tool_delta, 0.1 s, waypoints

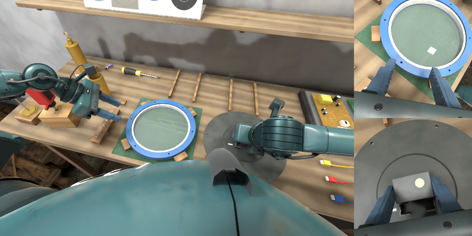R 218 436 250, 12 87 48, 97 0 -24, 57. L -202 406 337, 63 77 14, 23 -1 -97, 55. Base. Head 14 53. Camera 517, 0 80 60, 100 0 0

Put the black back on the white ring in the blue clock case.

R500495500500500501490 L500499500500500500501 B500500500
